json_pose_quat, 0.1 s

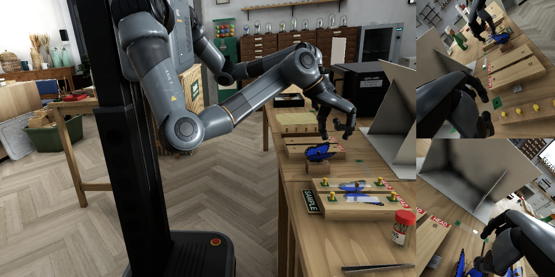R 552 -142 111, 0 -1 -100, 99 -15 0, 21, tips 17 20 124, 26 72 125, 6 44 75, -13 40 67. L 579 153 94, 1 0 -100, -34 94 0, 7, tips 17 -29 108, 25 -61 110, 6 -44 68, -13 -41 61. Base. Camera 323 -887 395, -16 92 -35, 99 13 -8
{"right": {"position": [0.552, -0.142, 0.111], "rotation": [0.002, 0.757, 0.653, -0.003], "gripper": 0.021, "thumb": [0.017, 0.020, 0.124], "index": [0.026, 0.072, 0.125], "middle": [0.006, 0.044, 0.075], "ring": [-0.013, 0.040, 0.067]}, "left": {"position": [0.579, 0.153, 0.094], "rotation": [0.004, -0.173, 0.985, 0.002], "gripper": 0.007, "thumb": [0.017, -0.029, 0.108], "index": [0.025, -0.061, 0.110], "middle": [0.006, -0.044, 0.068], "ring": [-0.013, -0.041, 0.061]}, "base": [0.000, 0.000, 0.000]}

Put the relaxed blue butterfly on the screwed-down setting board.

{"right": {"position": [0.539, -0.143, 0.111], "rotation": [0.001, 0.754, 0.657, -0.004], "gripper": 0.011, "thumb": [0.017, 0.028, 0.124], "index": [0.025, 0.065, 0.125], "ring": [-0.013, 0.040, 0.066]}, "left": {"gripper": 0.003, "thumb": [0.017, -0.031, 0.106], "index": [0.025, -0.058, 0.108]}}
